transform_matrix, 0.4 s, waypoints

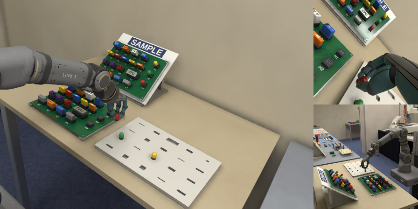R 517 9 62, 3 0 -100, 100 -1 3, 6, tips 13 30 104, 21 47 105, 5 51 105. Base. Camera -52 -471 581, 74 43 -52, 57 -81 14
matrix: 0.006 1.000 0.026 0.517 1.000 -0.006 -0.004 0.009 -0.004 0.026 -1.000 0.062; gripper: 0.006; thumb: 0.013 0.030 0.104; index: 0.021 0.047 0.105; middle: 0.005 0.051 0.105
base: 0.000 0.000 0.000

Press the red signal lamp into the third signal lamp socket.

matrix: 0.006 1.000 0.028 0.474 1.000 -0.006 -0.001 0.085 -0.001 0.028 -1.000 0.046; gripper: 0.000; thumb: 0.015 0.048 0.097; index: 0.018 0.038 0.102; middle: 0.005 0.040 0.100
base: 0.000 0.000 0.001
